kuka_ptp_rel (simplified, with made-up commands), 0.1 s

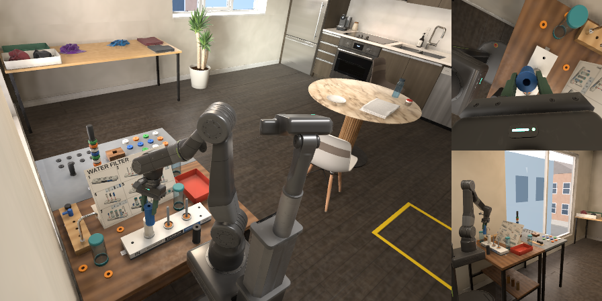R joints -39 17 107 18 56 -95, 331 214 253, -14 22 -96, 83 55 0, 39. Torso joints 479. Base. Camera -510 481 1141, 66 -50 -56, -55 -83 8

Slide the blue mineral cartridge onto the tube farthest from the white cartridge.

PTP_REL {A1 4.85, A2 -0.97, A3 -0.29, A4 -0.51, A5 2.42, A6 -4.12}
GRIP(27.0)
